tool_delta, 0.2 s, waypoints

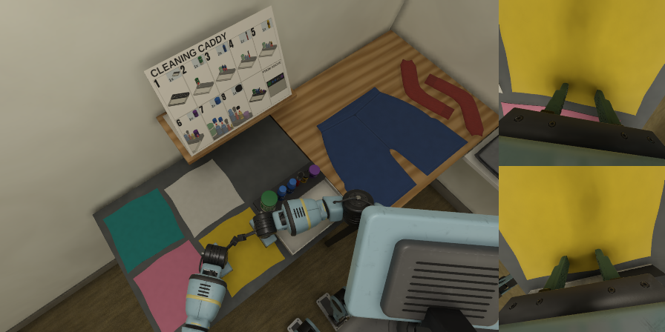R 52 1193 220, -1 100 1, -56 -2 83, 50. L -104 1195 116, 0 100 0, 56 0 -83, 50. Base. Camera 1210, 0 92 40, 100 0 0

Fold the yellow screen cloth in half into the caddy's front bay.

R500500506501499499500 L500500505499499499500 B500500500
